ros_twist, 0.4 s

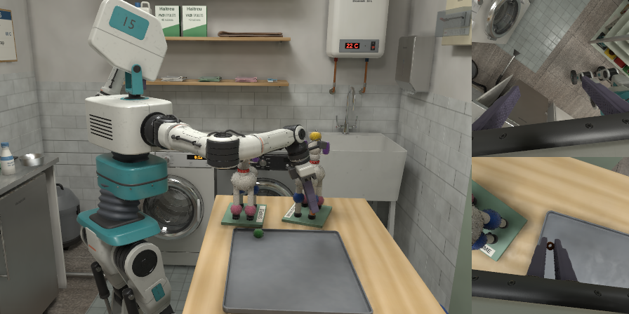R 375 -587 112, 25 -19 -95, -61 -79 0, 15. L 350 476 437, 0 0 -100, 0 -100 0, 128. Base. Camera -689 -1346 621, 66 71 -25, 73 -68 1

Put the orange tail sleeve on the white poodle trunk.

right_twist: {linear: {x: 0.076, y: 0.119, z: 0.239}, angular: {x: 0.04, y: 0.08, z: 1.03}}
right_gripper: {position: 0.008}
left_twist: {linear: {x: 0.000, y: 0.000, z: 0.000}, angular: {x: 0.00, y: 0.00, z: 0.00}}
left_gripper: {position: 0.128}
cmd_vel: {linear: {x: 0.000, y: 0.000}, angular: {z: 0.000}}
